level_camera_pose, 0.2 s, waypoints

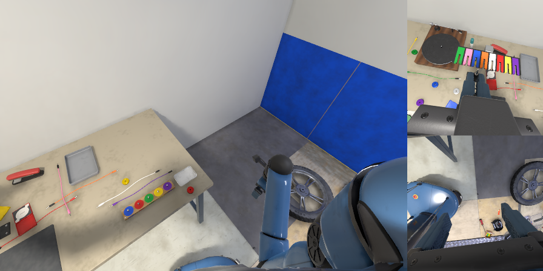R 258 743 331, 0 100 10, 74 -7 67, 94. L -907 509 47, -45 67 59, 79 -1 61, 7. Base. Camera 923, 0 76 65, 100 0 0
R564686333500600510574493567094 L273627262455567559579499561007 B500500500

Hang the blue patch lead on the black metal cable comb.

R565686333 L271627262455567559579500561000
